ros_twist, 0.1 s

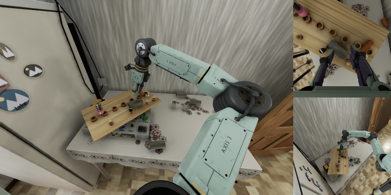R 653 245 241, 2 25 -97, 100 -4 0, 46. Base. Head 20 38. Camera 237 30 564, 74 27 -62, 34 -94 0

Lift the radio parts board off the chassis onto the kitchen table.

twist: {linear: {x: -0.052, y: 0.102, z: -0.016}, angular: {x: -0.23, y: 0.00, z: 0.62}}
gripper: {position: 0.046}
cmd_vel: {linear: {x: 0.000, y: 0.000}, angular: {z: 0.00}}
head: {pan: 0.00, tilt: 0.00}
